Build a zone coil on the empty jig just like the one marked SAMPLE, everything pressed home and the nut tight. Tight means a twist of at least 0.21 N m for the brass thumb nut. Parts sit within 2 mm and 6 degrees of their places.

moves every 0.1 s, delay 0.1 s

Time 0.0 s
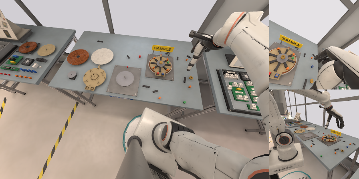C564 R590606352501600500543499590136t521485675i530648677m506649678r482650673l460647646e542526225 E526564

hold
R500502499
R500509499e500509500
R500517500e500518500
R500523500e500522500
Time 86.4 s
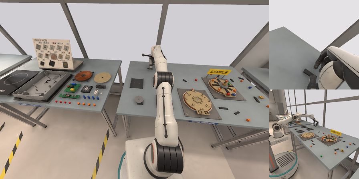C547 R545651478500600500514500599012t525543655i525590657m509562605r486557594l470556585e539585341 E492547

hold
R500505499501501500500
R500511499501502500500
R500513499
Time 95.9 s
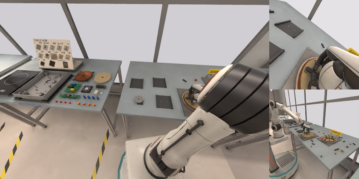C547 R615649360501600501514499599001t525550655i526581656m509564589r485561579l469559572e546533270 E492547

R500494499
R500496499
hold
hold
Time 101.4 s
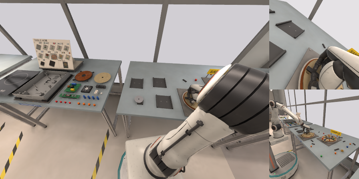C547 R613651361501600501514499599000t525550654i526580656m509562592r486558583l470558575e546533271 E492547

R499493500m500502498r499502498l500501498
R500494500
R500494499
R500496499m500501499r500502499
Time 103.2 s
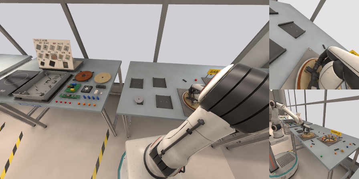C547 R615651360501600500509500600001t524550654i526580656m509564589r486561580l469560572e548533272 E492547

hold
R500500500
hold
hold
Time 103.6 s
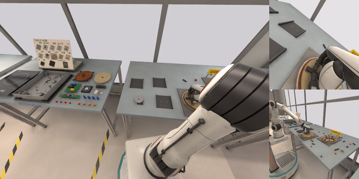C547 R615651360501600500509499600001t524550654i526580656m509564589r486561580l469560572e548534272 E492547

Rt501506498i501495498
Rt501500500i500499500
Rt500499500i500501500
R499500500t500499500i500502500
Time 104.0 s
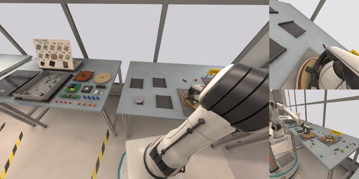C547 R615651360501600501509499600003t524548655i526581657m509564589r486561580l469560572e548534272 E492547

Rt500499499
Rt500498499i500503500
Rt500492500i499510500m500498506r500497504l501497503
Rt500494501i498511500m500497510r500496505l500498504
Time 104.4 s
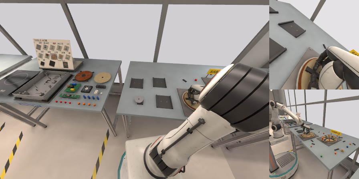C547 R615651360501600501509499600008t524545654i526585656m509563591r486560581l469559573e548534272 E492547

Rt500498501i498510500m500498511r500498509l501498508
Rt500501500m499500509r500499507l501499506
Rm499501506r500500503l500500503
R499499499r500500503l500500502
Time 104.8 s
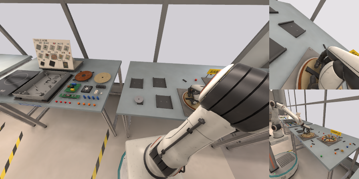C547 R615651360501600501509499600015t524542655i524595656m509562604r486557590l469556581e548534272 E492547

R499498499i500499501m500500502r500500503l500500502
R499496500i500497500l501500502
R500492502i500496500r500500502l501500502
R501487504500502500500l501499502
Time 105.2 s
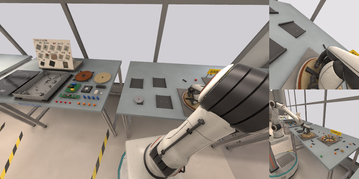C547 R615650360501600501509499600014t524542655i524593657m509561605r486557593l470556583e547533271 E492547

R503484515500506500500i500498500
R507483531500513500500i500498500
R510485541500517500500
R510490542500517499500
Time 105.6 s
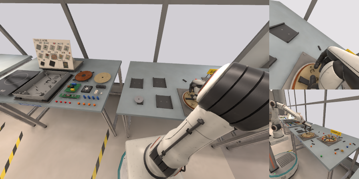C547 R617643372500600500526500597013t524543655i524592657m509561605r486557593l470555585e548534274 E492547

R510494540501516499500
R509497539501516499500
R509499538501516498500
R508502537501515498500
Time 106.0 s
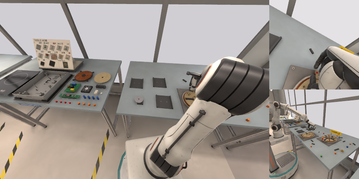C547 R622642389500600500549501587012t524543655i524591657m509561605r486557593l470555585e552537283 E492547

R508504537501515498500
R509506538501516499500
R510507539501516499500
R511511541500517498500
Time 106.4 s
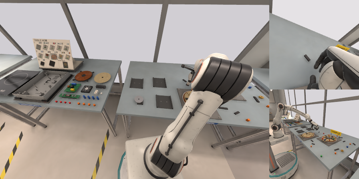C547 R626644405499600500568501573012t524543655i524591657m509561605r486557593l470555585e556543296 E492547

R511515545500519498500
R510515541501517498500
R507512529501512498500
R504507514501507498500
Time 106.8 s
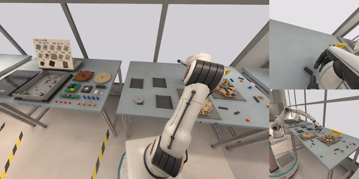C547 R630650422500600500583500555012t524543655i524591657m509561605r486557594l470555585e560554312 E492547

R501503505
hold
hold
R500499498
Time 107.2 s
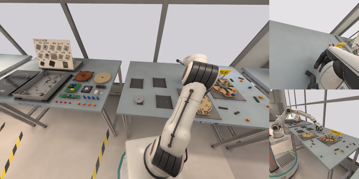C547 R630651424501600500585499553012t524543655i524591657m509561605r486557593l470555585e560555314 E492547

hold
hold
R499498498
hold
hold
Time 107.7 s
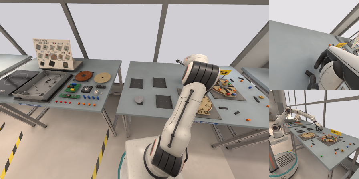C547 R630651423501600500585499553012t524543655i524591657m509561605r486557594l470555585e560555313 E492547

hold
R500505499
R500511499500501501500
R500513499
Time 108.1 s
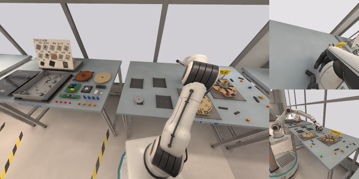C547 R630654423500600500585500553012t524543655i524591657m509561605r486557594l470555585e561556314 E492547

R500510499
R500507498
R500504499
hold
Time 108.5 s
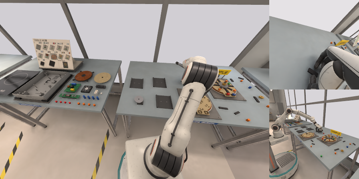C547 R631657423500600500585500553012t524543655i524591656m509561605r486557593l470555585e561557315 E492547

R499501499
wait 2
R499499499t500504500i500495500
hold
Rt500504500i501495500
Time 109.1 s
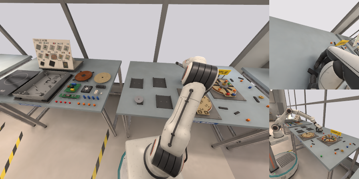C547 R631657423500600500585500553008t524545655i525587656m509561605r486557594l470555585e561557315 E492547

Rt500503500i500495500
Ri500495500
Rt500503500i500495500
Rt500503500i500495500
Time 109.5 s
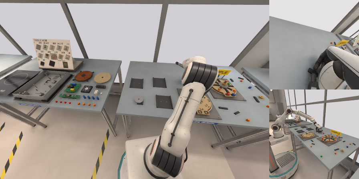C547 R631657423500600500585500553002t524549655i526582657m509561605r486557594l470555585e561557315 E492547

Rt500499500i500500501
Rt501503498i501497498m500500499r500500499l500500499
R499499498t501508496i501493496m500500496r500500496l500500496
Rt501511494i502490494m500500495l501501496
R499496499t501510495m500500495r500500496l501501496
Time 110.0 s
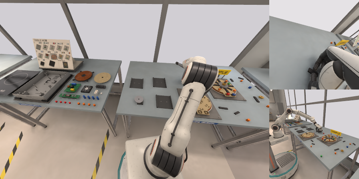C547 R630657423500600500585500553000t525550654i526581656m509561602r486557591l470556582e561557315 E492547

R500494499t501511495i502489495m500500495r500500496l501501496
R500486499t501511496m500500496r500500496
R500477499m500500496r500501496l500501497
R500462500m500500496r500501496l500501497
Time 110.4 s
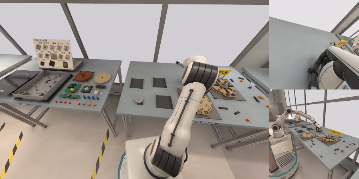C547 R630655423500600500585500553000t524550654i526581656m509562597r486557586l470557578e561556314 E492547

R500450499m500500496r499501496l500501497
R499443499m500501496r499501497l500501497
R499446499
R499456499m500502498r500502498l500501498
